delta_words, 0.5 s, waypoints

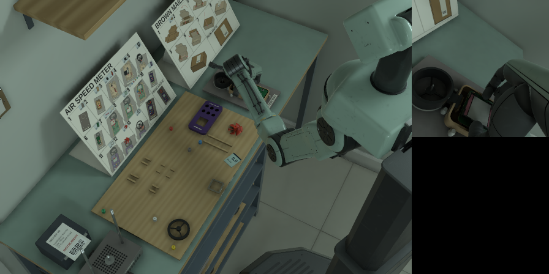R 126 1473 1301, -4 100 0, 55 2 84, 27, tips 22 24 129, 22 88 130, 8 52 84, -14 49 75. Base. Camera 2288, -1 81 59, 100 1 0

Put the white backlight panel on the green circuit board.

R right 2 up 9 near 1 open 1t500500500i500501500m500500505r500500505 B501500500
